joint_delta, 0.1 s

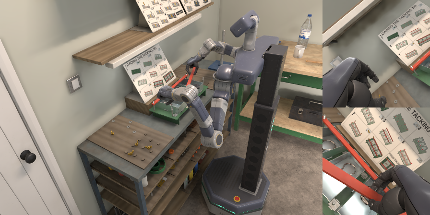R joints 30 85 -65 120 63 -100 62, 416 -56 226, -1 0 -100, 96 28 -1, 15, tips 14 33 124, 23 62 126, 6 63 125, -10 42 56, -22 41 51. L joints 97 55 -23 111 96 -98 -20, 333 433 309, 46 -12 -88, -85 23 -48, 19, tips 15 -23 124, 15 -71 125, 7 -43 74, -10 -41 66, -22 -39 60. Torso joints 577. Base. Camera -314 1350 1038, 49 -66 -57, -83 -55 -7

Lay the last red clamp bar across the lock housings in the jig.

R450556462494508492612486t503523492i499489497m499490495r500500500l500500500 L501499500500501500499501t500500500i501499500m500500500r500500500l500500500 B500500500
